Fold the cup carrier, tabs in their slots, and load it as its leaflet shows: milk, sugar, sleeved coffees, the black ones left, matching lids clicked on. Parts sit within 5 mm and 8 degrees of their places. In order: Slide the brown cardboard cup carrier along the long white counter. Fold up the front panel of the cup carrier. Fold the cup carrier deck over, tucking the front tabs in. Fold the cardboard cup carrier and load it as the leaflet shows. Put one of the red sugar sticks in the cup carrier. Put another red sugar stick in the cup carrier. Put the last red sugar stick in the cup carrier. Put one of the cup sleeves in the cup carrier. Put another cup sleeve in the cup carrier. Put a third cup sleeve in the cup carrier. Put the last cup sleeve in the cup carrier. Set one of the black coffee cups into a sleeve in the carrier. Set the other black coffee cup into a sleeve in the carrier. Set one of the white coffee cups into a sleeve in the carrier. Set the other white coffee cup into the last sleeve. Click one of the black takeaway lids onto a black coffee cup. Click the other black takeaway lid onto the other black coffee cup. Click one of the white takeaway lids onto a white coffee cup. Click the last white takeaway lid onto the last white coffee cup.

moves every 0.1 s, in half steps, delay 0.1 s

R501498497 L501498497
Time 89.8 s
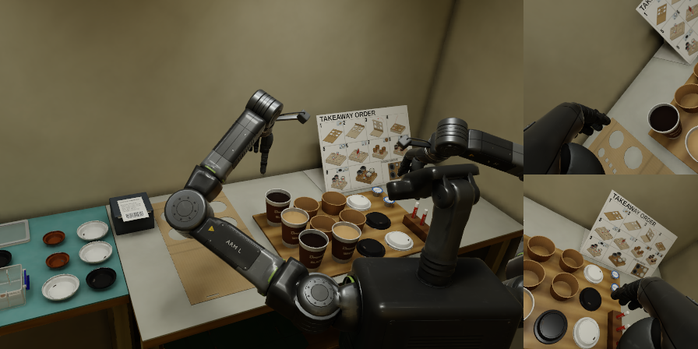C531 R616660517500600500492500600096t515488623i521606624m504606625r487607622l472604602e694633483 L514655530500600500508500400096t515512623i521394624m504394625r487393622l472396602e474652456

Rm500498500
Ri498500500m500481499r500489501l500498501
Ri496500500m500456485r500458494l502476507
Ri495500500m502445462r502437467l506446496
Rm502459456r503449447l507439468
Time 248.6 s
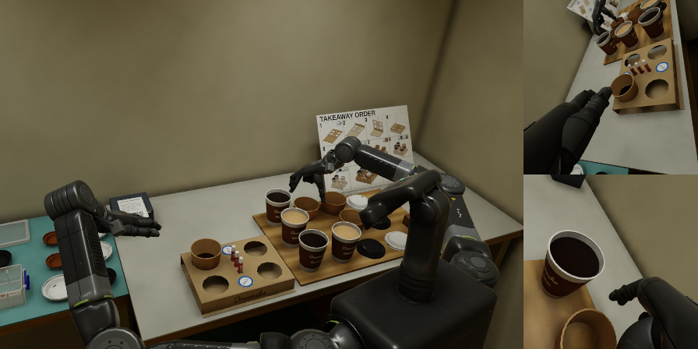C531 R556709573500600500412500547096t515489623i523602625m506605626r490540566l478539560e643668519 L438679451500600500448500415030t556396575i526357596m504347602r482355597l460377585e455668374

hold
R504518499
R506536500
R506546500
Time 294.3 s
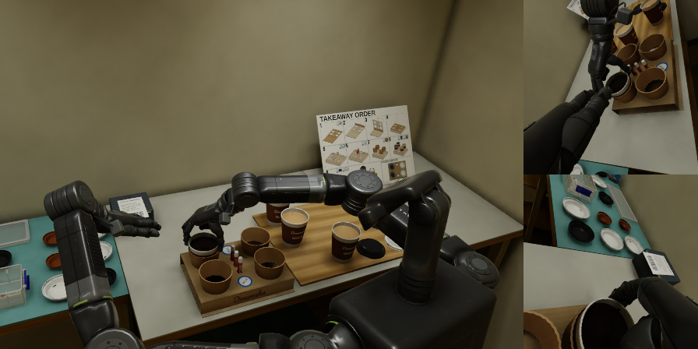C531 R478708499500600501404500527079t515501624i524595626m506594625r490541557l478541552e580660501 L438679451500600500448500415030t556396575i526357596m504347602r482355597l460377585e455668374

Rt500490499i500508499m500509500r500498503
Rt500492500m500507500r500499506l501498505
Ri500503500
Rr500499503l500499503
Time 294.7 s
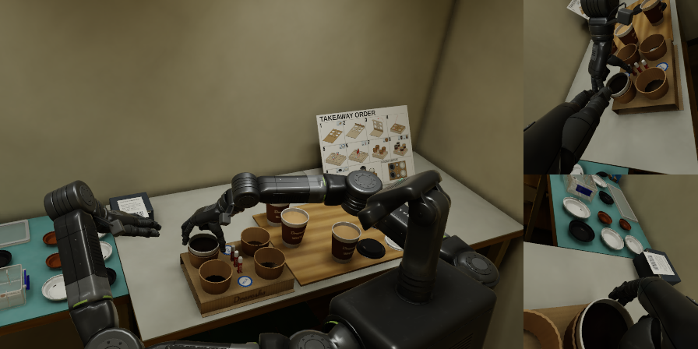C531 R478708498500600500404500527096t515491624i524603625m506603625r490540560l479540553e580660501 L438679451500600500447500415030t556396575i526357596m504347602r482355597l460377585e455668374

Rr500500502l500500502
Rr500500502
Rl500500502
Rr500500502
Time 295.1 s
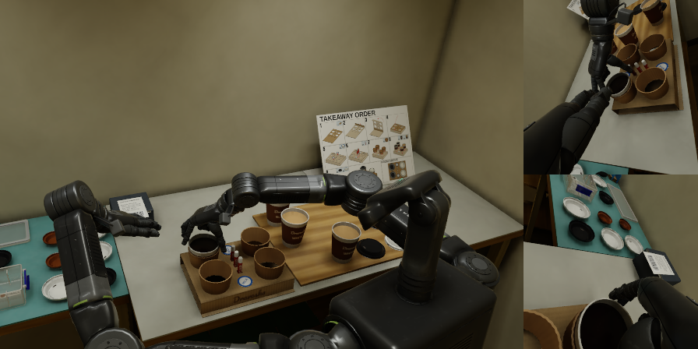C531 R478708499500600500404500527096t515490624i524603625m506603625r490540564l478539558e580660501 L438679451500600500448500415030t556396575i526357596m504347602r482355597l460377585e455668374

Rl500500502
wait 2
R502494499
R502490499t500505501i500498500m500497500
Rt500511501i500492500m500492500
Rt500513500i500489500m500488500
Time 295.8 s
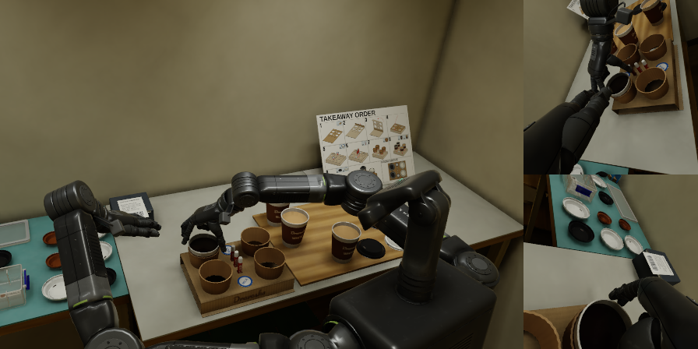C531 R478707499500600500404500527096t515491624i524603625m506603625r490540566l478539560e580660501 L438679451500600500448500415030t556396575i526357596m504347602r482355597l460377585e455668374

Rt500503500i500496500m500499500
Rt500505500i500498500m500498500r500501499l501500499
Rt500513501i499495501m500495500r500500497l501500497
Rt501523500i499489501m500488499
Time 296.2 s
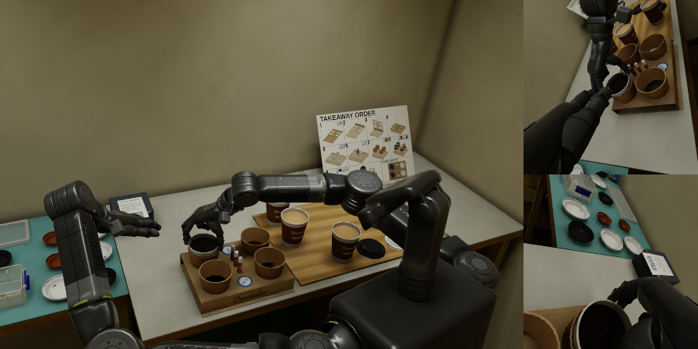C531 R478707499500600500404500527079t515501625i524595625m506595625r490540565l479539559e580660501 L438679451500600500448500415030t556396575i526357596m504347602r482355597l460377585e455668374

Ri499489501r500500497l501500497
Ri499488500m500489499r500500497l501500497
Rr500500497
Ri499489501r500500497l500500498
Rm500490500r500500497l500500498
hold
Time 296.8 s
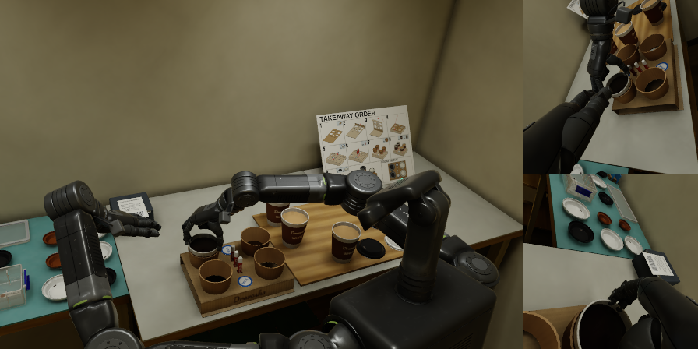C531 R478707499500600500404500527075t516503625i524593625m506593625r490540560l479539554e580660501 L438679451500600500448500415030t556396575i526357596m504347602r482355597l460377585e455668374

R504492501r500501498l500501498
R504486501
R504478499
R504476499t500520499r499501499l500501499
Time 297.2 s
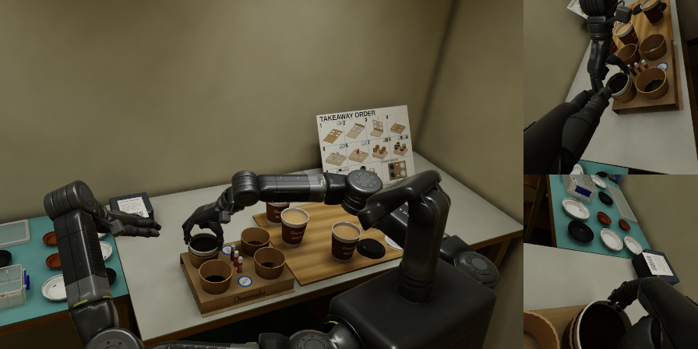C531 R478706499500600500404500527075t516503625i524593626m506593625r491540558l479540552e580660501 L438679451500600500448500415030t556396575i526357596m504347602r482355597l460377585e455668374

R504490499
R504504499
R502512499r500502499l500501499
R502512499
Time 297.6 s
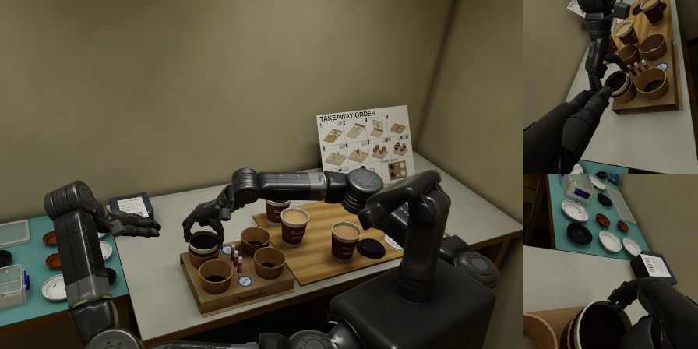C531 R478705499500600500404500527075t515503625i524593626m506593625r490541557l478541551e580659501 L438679451500600500448500415030t556396575i526357596m504347602r482355597l460377585e455668374

R504508499
R504506499t500515500i500492500m500492499
Rt500505500i500497500m500497500
Rt500499500i500501500m500501500r500499500
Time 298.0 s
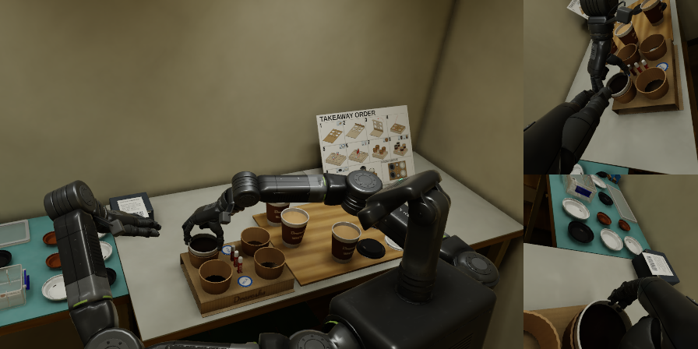C531 R478707499500600501404500527075t515503624i524593626m506593625r490543556l478542551e580660502 L438679451500600500448500415030t556396575i526357596m504347602r482355597l460377585e455668374

Rt500499500i500502500m500502500
Rt500499500i500502500m500502500
R504500499t500498500i500502500m500503500
R504498499t500493500i500506500m500506500r500500502l500499501
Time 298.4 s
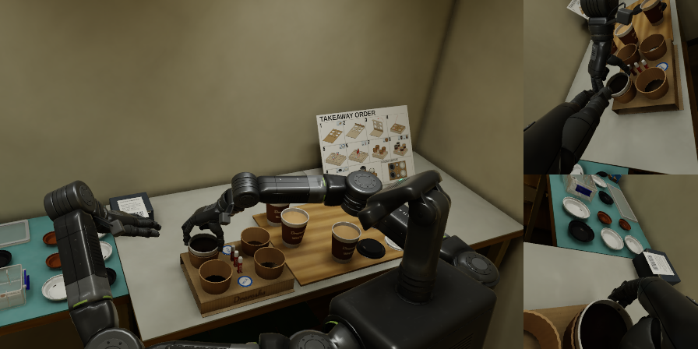C531 R478708499500600500404500527080t515500624i524595625m506595625r490542556l478542550e580661501 L438679451500600500448500415030t556396575i526357596m504347602r482355597l460377585e455668374

Rt500490500i500508500m500508500r500500504l500498503
Rr500499503l501498506
Ri499502500r500499506l500500504
Rl500500502
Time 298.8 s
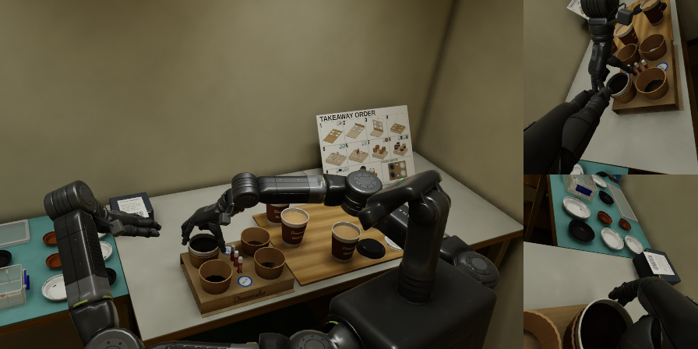C531 R478708499500600500404500527096t515491624i524604625m506603625r490542559l478540554e580661501 L438679451500600500447500415030t556396575i526357596m504347602r482355597l460377585e455668374

Rr500499504l500500502
Rr500500502
Rr500500502
Rr500500502l500500502
hold
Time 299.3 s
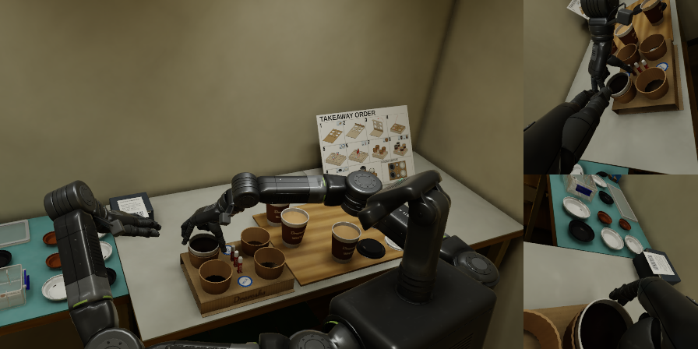C531 R478708499500600500404500527096t515490624i523603625m506603625r490540565l478540558e580661502 L438679451500600500448500415030t556396575i526357596m504347602r482355597l460377585e455668374

R508490504t500498499i500502499m500502500e502490499
R513476512l501499501
R527464528500498500500t500499500
R542462546500496500500
R557466564500494500500
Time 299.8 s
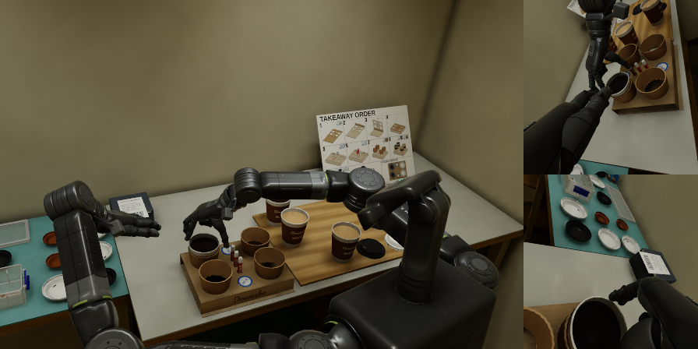C531 R480704501500600500404500526096t515489623i523602626m506605625r490540566l479539559e582658503 L438679451500600500448500415030t556396575i526357596m504347602r482355597l460377585e455668374

R568474577498494501500
R575478584498494501500e564500536
R578480587500492500500e563500533
R576478585500492500500e563504526
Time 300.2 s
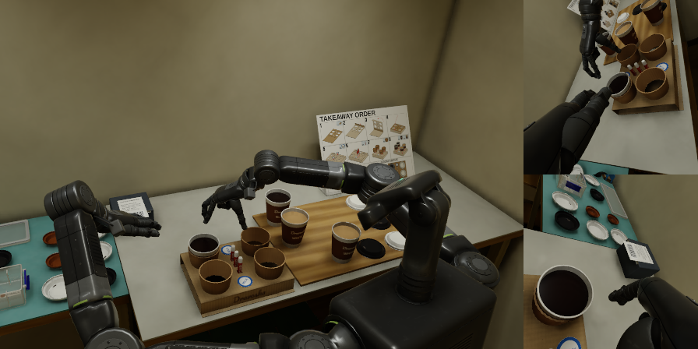C531 R492699516500600500403500523096t515489623i523601626m506605625r490540566l479539560e595658511 L438679451500600500447500415030t556396575i526357596m504347602r482355597l460377585e455668374

R576482585500494500500e553510523
R576484587500494500500e547506519
R576482587500492500500
R576482585500492500500
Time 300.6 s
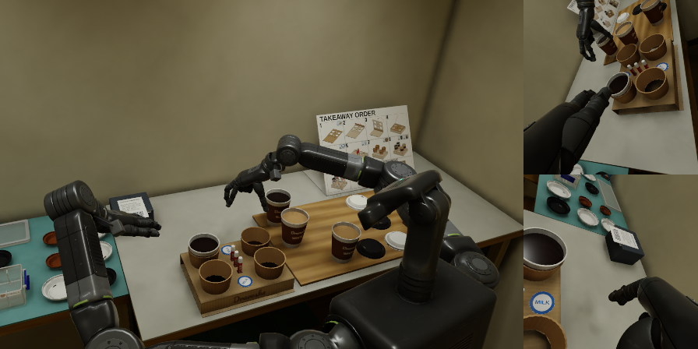C531 R507695534500600500402500518096t515489623i523601626m506605625r490540566l479539560e607659516 L438679451500600500448500415030t556396575i526357596m504347602r482355597l460377585e455668374

R576486585500494500500
R572490580500494500500
R567494574500494500500
R553502558
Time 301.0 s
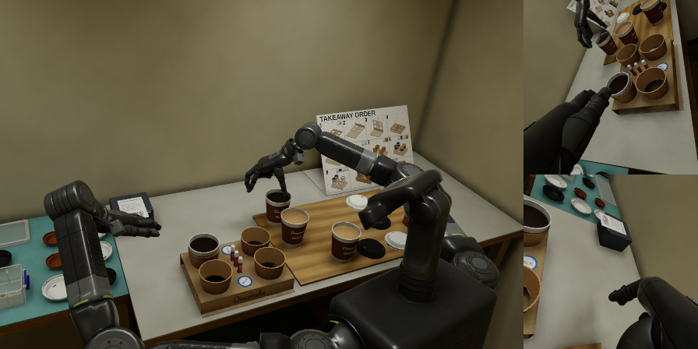C531 R522693552499600500401499513096t515489623i523601626m506605625r490540566l479539560e615661518 L438679451500600500448500415030t556396575i526357596m504347602r482355597l460377585e455668374

R536512540500498500500
R521514522
R512508509
hold
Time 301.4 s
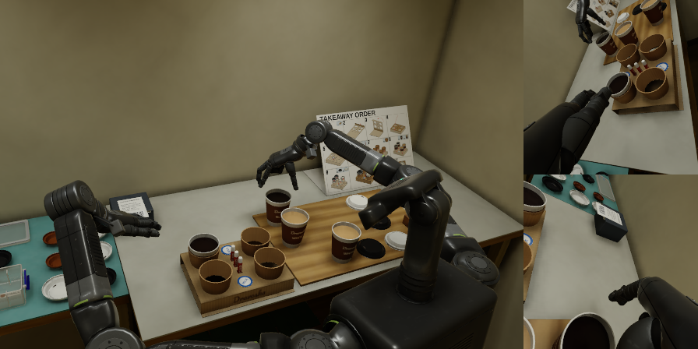C531 R530695561499600500401499510096t515489623i523601626m506605625r490540566l479539560e617663518 L438679451500600500448500415030t556396575i526357596m504347602r482355597l460377585e455668374

hold
hold
R506516498e501502504
R508534497
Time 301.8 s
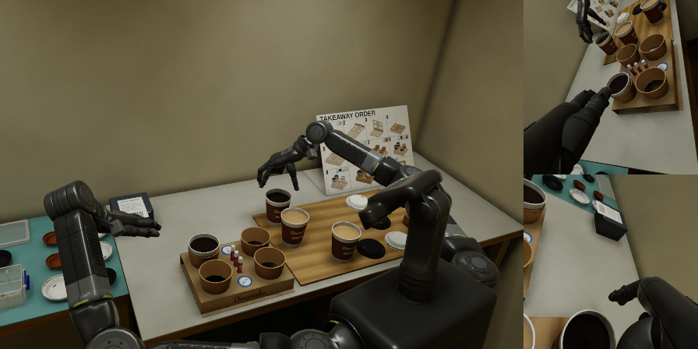C531 R530695561499600500401499511096t515489623i523601626m506605625r490540566l479539560e617664519 L438679451500600500448500415030t556396575i526357596m504347602r482355597l460377585e455668374

R508542497
R504536499
R504526499
R504516499
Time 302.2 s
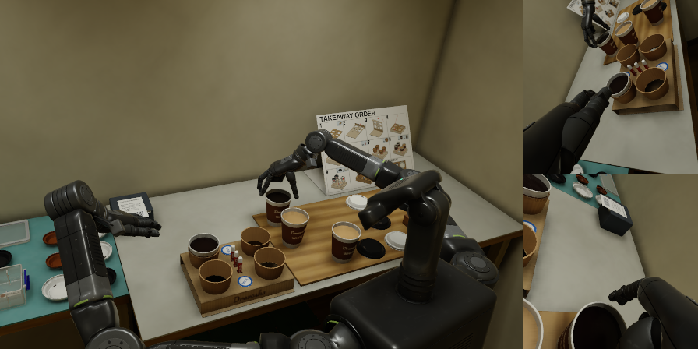C531 R531703561500600500401500511096t515489623i523601626m506605625r490540566l479539560e620667519 L438679451500600500447500415030t556396575i526357596m504347602r482355597l460377585e455668374

hold
R502502499
hold
Rt500505501i501497500m500494500
Rt500511501i501492500m500489500
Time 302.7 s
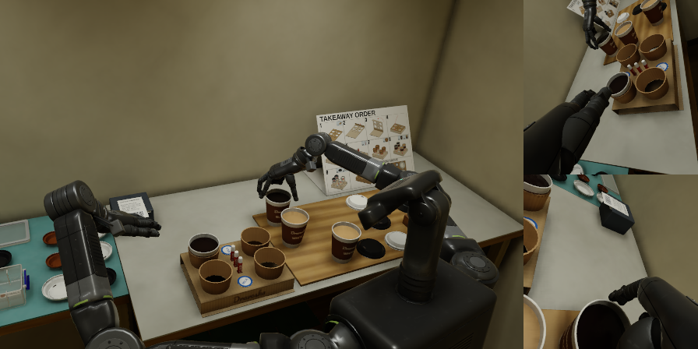C531 R531705561500600500401500511096t515489623i523601626m506605625r490540566l479539560e620668519 L438679451500600500448500415030t556396575i526357596m504347602r482355597l460377585e455668374

Rt500511501i501492499m500488500
Rt500511500m500488500
Rt499500500i500506499m501500500
Rt500507501i499501501m500499500r500500499l500500499
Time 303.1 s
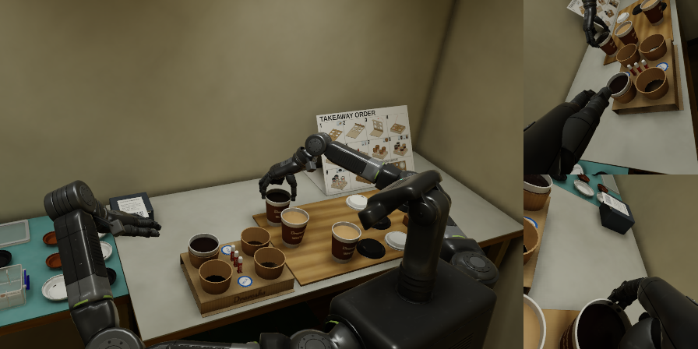C531 R531705561500600500401500511078t515499624i524593625m506592625r490540566l479539560e620668519 L438679451500600500448500415030t556396575i526357596m504347602r482355597l460377585e455668374

Rt500515502i499497502m500495500r500500497l500500497
Rt501521501i499491502m500491500l501500497
Rt501518501r500500497
Rt500518500i500491500m500489499r500500497l501501497
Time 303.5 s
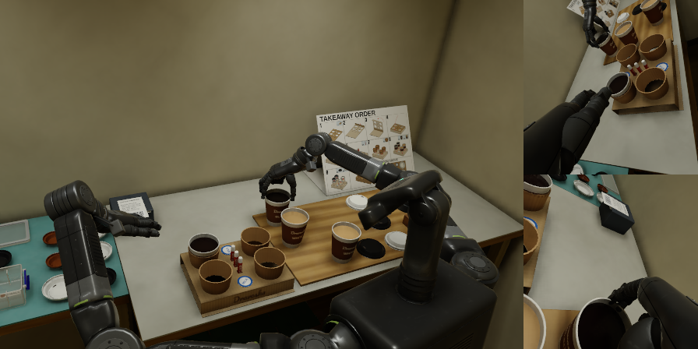C531 R531705561500600500401500511077t515502625i524595627m506593626r490540563l479539557e620668519 L438679451500600500448500415030t556396575i526357596m504347602r482355597l460377585e455668374

hold
Rr500500497l500500498
R504492499i499493501r500500497l500500498
R504484499
R502470499r500501497l500501498
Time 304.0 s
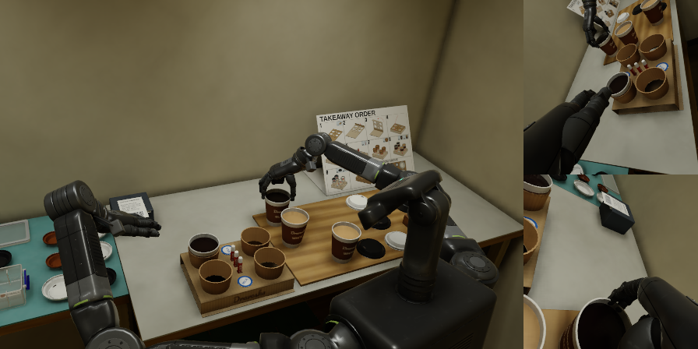C531 R531705561500600500401500511076t515502625i524594626m506592625r491540560l479539554e620668519 L438679451500600500448500415030t556396575i526357596m504347602r482355597l460377585e455668374

R502456499
R503456497
R503472497r499501499l500501499
hold
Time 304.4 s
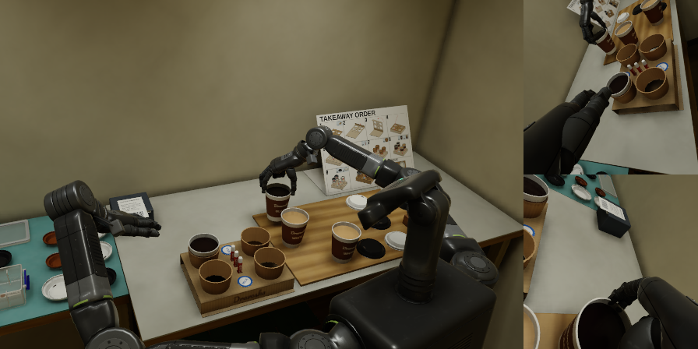C531 R531699561500600500401500511076t515502625i524594626m506592625r491541557l479540552e619665519 L438679451500600500448500415030t556396575i526357596m504347602r482355597l460377585e455668374

hold
Rr500502499l500501500
hold
R504488499
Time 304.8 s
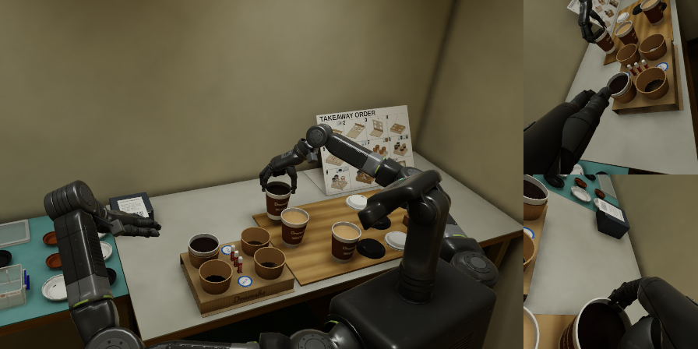C531 R531698561500600500401500511076t515502625i524594626m506592625r490542556l478541551e619665519 L438679451500600500448500415030t556396575i526357596m504347602r482355597l460377585e455668374

R504474499
R501458497
R500444494e483466495
R497428486
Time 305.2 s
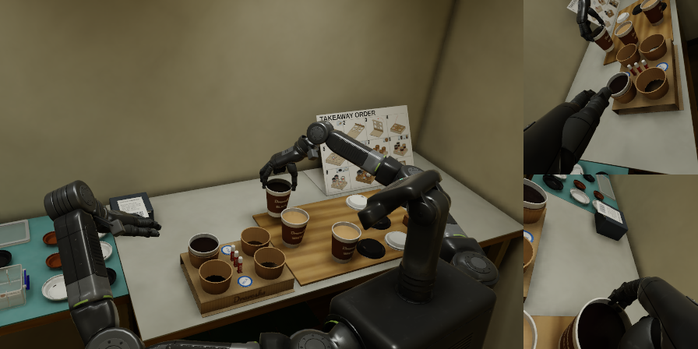C531 R531694561499600500401499511076t515502625i524594626m506592625r490543556l478542551e618663519 L438679451500600500447500415030t556396575i526357596m504347602r482355597l460377585e455668374

R494414479
R485410463
R476414445
R465430427
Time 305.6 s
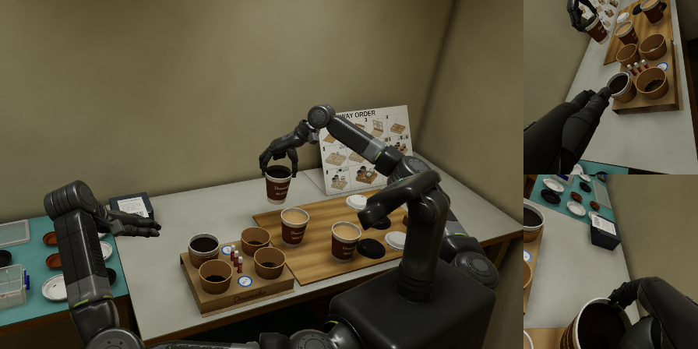C531 R529679557499600500401499511076t515502625i524594626m506592625r490543556l478542551e615655517 L438679451500600500448500415030t556396575i526357596m504347602r482355597l460377585e455668374

R459446417e483466487
R456468407e485472488
R455484404t499518500e484482491
R453498400e476488492
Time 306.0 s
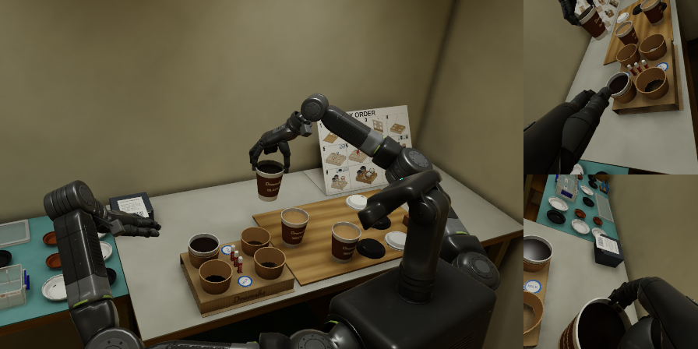C531 R520668541500600500401500511076t515502625i524594626m506592625r490543556l478542551e612648514 L438679451500600500448500415030t556396575i526357596m504347602r482355597l460377585e455668374

R451502401e471488489
R452504403e466488487
R452504403e462488484
R454506402e457488481
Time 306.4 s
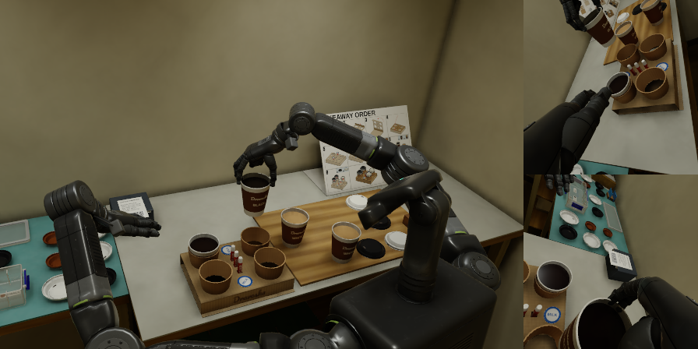C531 R510669521500600500401500511076t514502625i524594626m506593625r490543556l478542551e608645512 L438679451500600500447500415030t556396575i526357596m504347602r482355597l460377585e455668374

R453506400e451486477
R454506402e450484473
R452508403
R456514407
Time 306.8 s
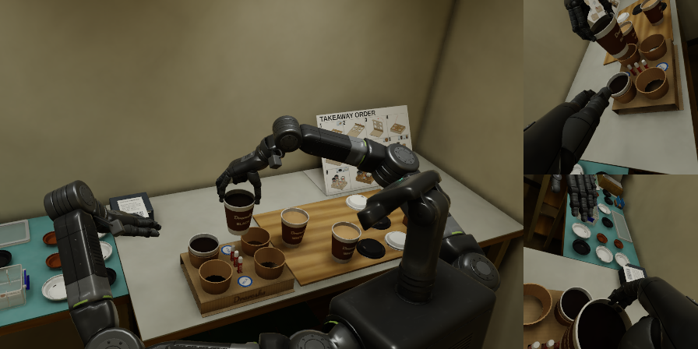C531 R499671501500600500401500511076t514502625i524594626m506593625r490543556l478542551e599642508 L438679451500600500447500415030t556396575i526357596m504347602r482355597l460377585e455668374

R458520413
R464524424
R471528438e461502476
R482530457e473506484
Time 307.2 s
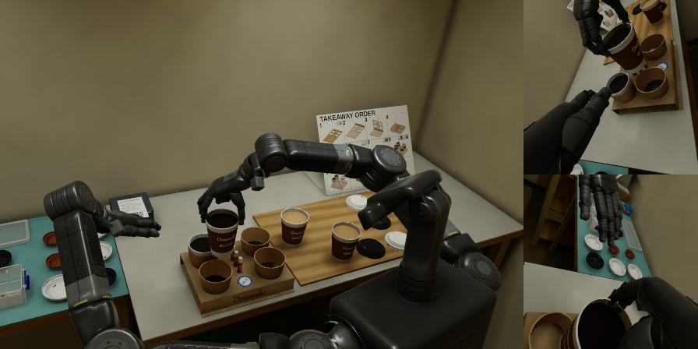C531 R490675483500600500401500511076t514502625i524594626m506593625r490543556l478542551e589642502 L438679451500600500447500415030t556396575i526357596m504347602r482355597l460377585e455668374

R491526476e480508490
R498520490e490508497
hold
R504498499
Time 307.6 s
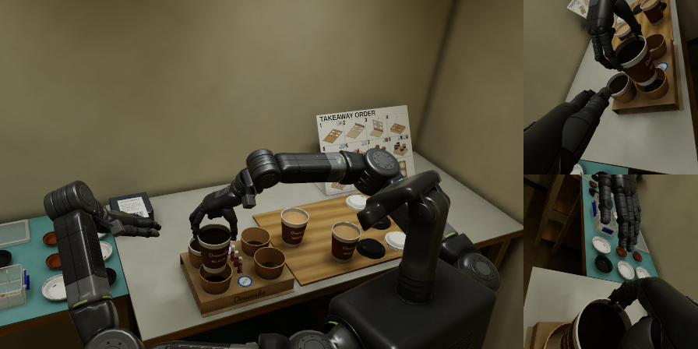C531 R487682477500600500401500511076t514502625i524594626m506593625r490543556l478542551e586643500 L438679451500600500448500415030t556396575i526357596m504347602r482355597l460377585e455668374

hold
hold
hold
hold
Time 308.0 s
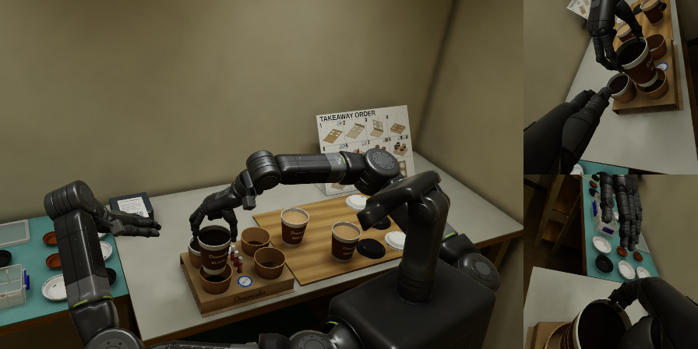C531 R487682477500600500401500511076t514502625i524594626m506593625r490543556l478542551e586643500 L438679451500600500447500415030t556396575i526357596m504347602r482355597l460377585e455668374

hold
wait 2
R508506499
R512516498t501517500i499492501m501490500
R510530498
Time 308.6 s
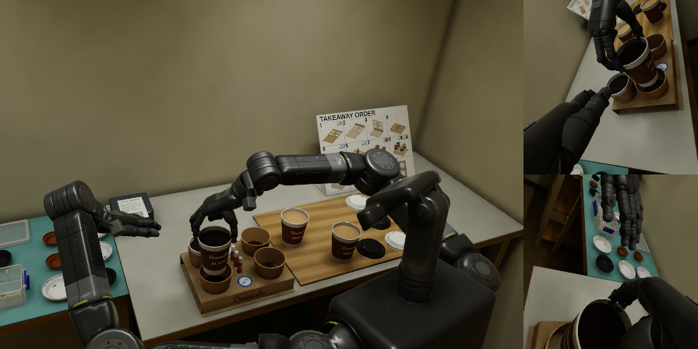C531 R487683476500600500401500511076t514502625i524594626m506593625r490543556l478542551e586643501 L438679451500600500448500415030t556396575i526357596m504347602r482355597l460377585e455668374

R506538500
R504552501
R502556499
R504556499e493524505
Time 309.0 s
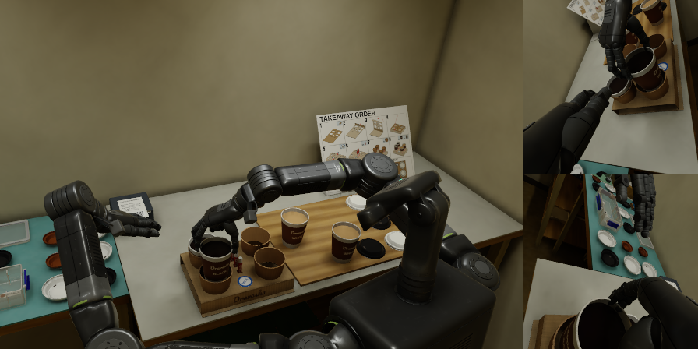C531 R488693477500600500401500511076t514502625i524594626m506593626r490543556l478542551e587647503 L438679451500600500448500415030t556396575i526357596m504347602r482355597l460377585e455668374

R504550499e494516502
R504544499
R504536499500500500500
R502528499
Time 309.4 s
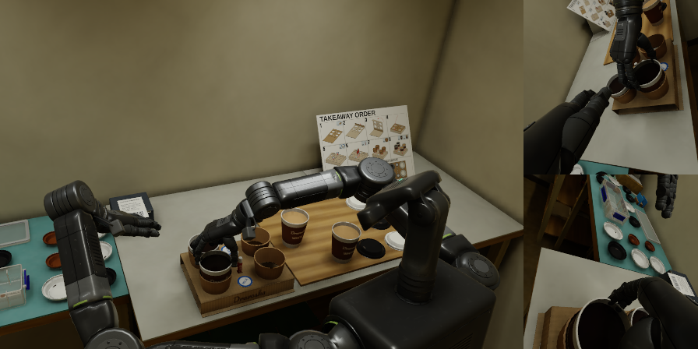C531 R488704476500600500401500511076t515502625i524594626m507593626r490543556l478542551e586652504 L438679451500600500447500415030t556396575i526357596m504347602r482355597l460377585e455668374

R502520499t501513501i499494501m500492500
Rt500504500i500498500m500497500
R504500499t500499500i500501500m500501500
Rt500499500m500502500
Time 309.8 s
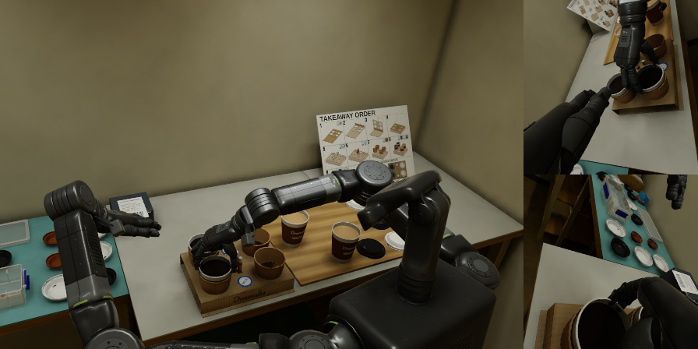C531 R488707476500600500401499511078t515501625i524594626m506593626r490543556l478542551e586654504 L438679451500600500448500415030t556396575i526357596m504347602r482355597l460377585e455668374

Rt500499500i500502500m500502500
Rt500499500i500503500m500503500
Rt500494500i500505500m500507500r500499501l500499501
Rt500491499i500506499m500508500r500499502l500500503
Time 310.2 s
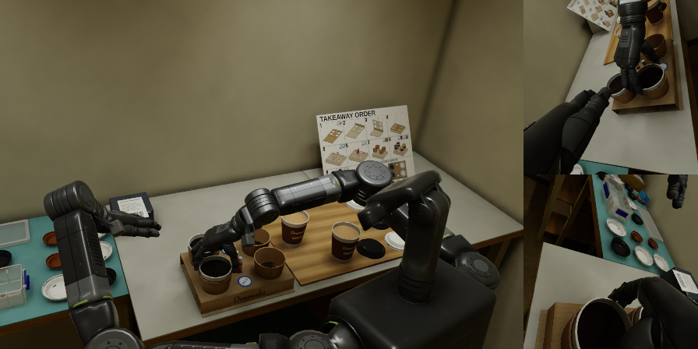C531 R488708476500600500401500511083t515499625i524598626m506596626r490543556l478542551e586654504 L438679451500600500448500415030t556396575i526357596m504347602r482355597l460377585e455668374

Ri500503500r500498506l500499504
Rr500499504l501497504
Ri500501500r500499507l501498505
Rr500499505
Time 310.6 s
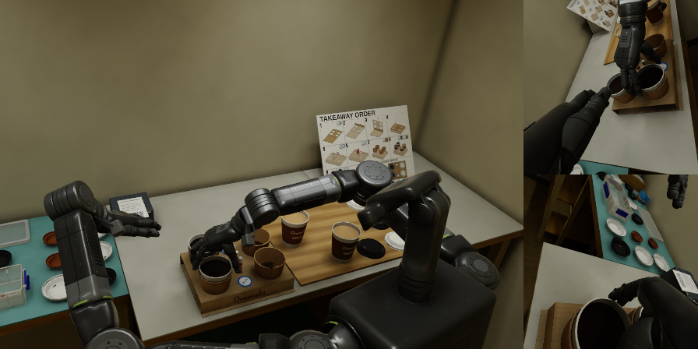C531 R488708476500600500401500511096t515491624i524602626m506603626r490541561l478540556e586654504 L438679451500600500447500415030t556396575i526357596m504347602r482355597l460377585e455668374

Ri500501500r500499503
Rr500500502l500500502
hold
hold
R511484507t500498499i500502499m500502499
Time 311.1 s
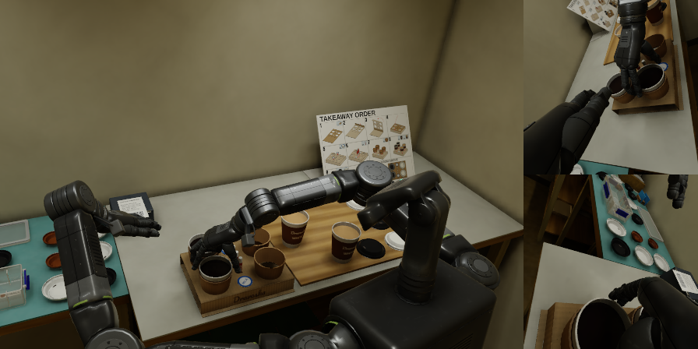C531 R488708476500600500401500511096t515490624i524603625m506603626r490540566l478539560e586654504 L438679451500600500447500415030t556396575i526357596m504347602r482355597l460377585e455668374

R521470518
R537462538500502500500m500502500
R553464553500504500500
R567470567500504500500e569488532
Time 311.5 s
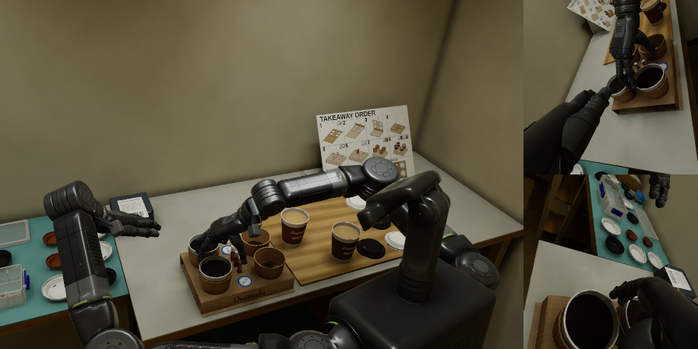C531 R493702482500600500401500512096t514489623i524605624m506605625r490540566l478539560e590653507 L438679451500600500448500415030t556396575i526357596m504347602r482355597l460377585e455668374

R574474575500504500500e577488532
R578478580500506500500
R580482580500506500500
R580484580499506498500
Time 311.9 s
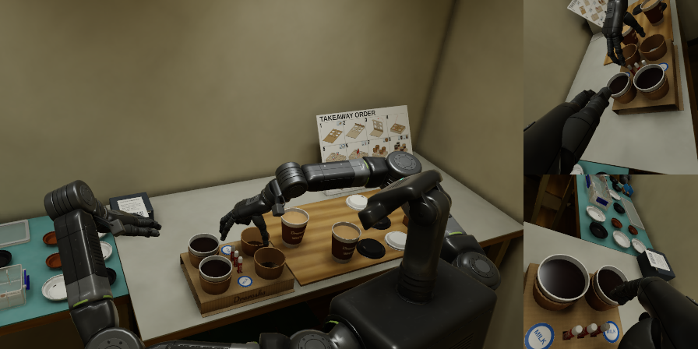C531 R507698497499600500401499515096t515488623i524605624m506605625r490540566l478539560e606651513 L438679451500600500447500415030t556396575i526357596m504347602r482355597l460377585e455668374

R580484580499504498500
R578482580500506500500e577506513
R580484580500506500500e577506508
R580482580500506500500e573502503
